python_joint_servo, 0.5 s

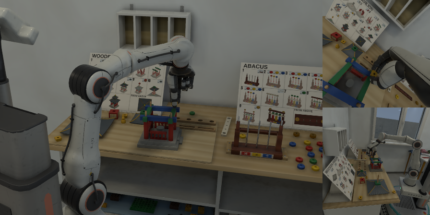R joints 12 3 88 5 71 -64, 632 -19 174, -1 0 -100, 90 43 -1, 21, tips 22 42 177, 33 85 178, 9 84 178, -14 60 79, -31 60 72. Torso joints 185. Base. Camera -636 -694 751, 79 46 -39, 51 -86 1
arm.servo_j([0.204, 0.061, 1.531, 0.086, 1.242, -1.110])
arm.gripper.move(0.021)
arm.move_thumb(0.022, 0.042, 0.177)
arm.move_index(0.033, 0.085, 0.178)
arm.move_middle(0.009, 0.084, 0.178)
arm.move_ring(-0.014, 0.060, 0.079)
arm.move_little(-0.031, 0.060, 0.072)
torso.move(0.185)
base.move(0.000, 0.000, 0.000)

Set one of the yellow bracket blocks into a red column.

arm.servo_j([0.203, 0.060, 1.556, 0.101, 1.214, -1.112])
arm.gripper.move(0.007)
arm.move_thumb(0.022, 0.043, 0.176)
arm.move_middle(0.009, 0.083, 0.178)
